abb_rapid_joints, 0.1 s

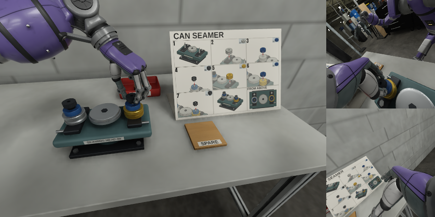R joints 52 69 23 121 -94 74 -106, 496 -299 228, 33 76 -56, 91 -42 -4, 96, tips 15 -12 123, 21 106 124, 4 106 125, -13 107 122. L joints 135 56 -83 88 128 -86 -58, 506 204 137, 0 -1 -100, 8 100 -1, 24, tips 16 -27 124, 24 -66 125, 7 -67 125, -10 -43 56. Torso joints 295. Base. Camera 204 25 342, 78 23 -59, 28 -96 0
T_ROB_R: MoveAbsJ [52.4,68.6,23.1,120.5,-94.1,74.0,-105.5], vmax, fine, tool0;
T_ROB_R: g_MoveTo 96.0;
T_ROB_R: Set_thumb [14.9,-12.0,123.1];
T_ROB_R: Set_index [21.1,105.6,124.2];
T_ROB_R: Set_middle [3.9,106.3,125.3];
T_ROB_R: Set_ring [-12.5,106.7,121.6];
T_ROB_L: MoveAbsJ [135.3,56.1,-83.4,88.3,127.9,-86.1,-58.0], vmax, fine, tool0;
T_ROB_L: g_MoveTo 24.1;
T_ROB_L: Set_thumb [15.7,-27.3,124.3];
T_ROB_L: Set_index [24.1,-66.1,125.1];
T_ROB_L: Set_middle [6.6,-66.7,125.3];
T_ROB_L: Set_ring [-9.9,-43.0,55.8];
Set_torso [295.3];
Set_base [0.0,0.0,0.0];

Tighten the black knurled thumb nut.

T_ROB_R: MoveAbsJ [52.3,68.5,23.3,120.6,-94.1,74.1,-105.5], vmax, fine, tool0;
T_ROB_L: MoveAbsJ [135.5,56.6,-83.4,89.1,127.4,-85.3,-56.2], vmax, fine, tool0;
T_ROB_L: g_MoveTo 9.5;
T_ROB_L: Set_thumb [16.0,-38.5,121.2];
T_ROB_L: Set_index [22.9,-59.9,123.5];
T_ROB_L: Set_middle [6.5,-60.9,123.5];
T_ROB_L: Set_ring [-9.9,-43.1,55.7];
Set_base [0.1,0.0,0.0];
